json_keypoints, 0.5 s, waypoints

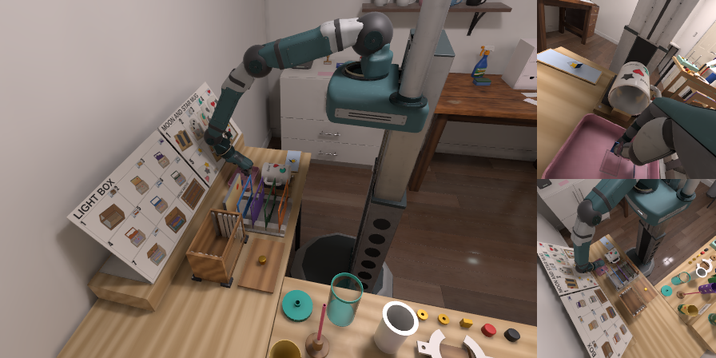R 484 47 43, 4 -23 -97, -99 14 -8, 0, tips 15 41 124, 17 51 125, 7 44 63. Base. Camera 39 922 849, 28 -71 -65, -94 -33 -5
{"arm": {"points": [478.9, 74.4, 159.8, 494.1, 45.7, 43.8, 474.3, 48.5, 42.3], "thumb": [15.3, 40.9, 124.3], "index": [16.8, 51.3, 125.5], "middle": [6.5, 44.5, 63.1]}, "base": [0.0, 0.0, 0.000]}

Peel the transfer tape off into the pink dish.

{"arm": {"points": [478.6, 74.3, 159.9, 494.2, 45.7, 44.0, 473.8, 48.5, 42.4], "thumb": [15.1, 35.0, 124.4], "index": [15.9, 57.3, 125.8], "middle": [6.5, 44.6, 63.1]}}
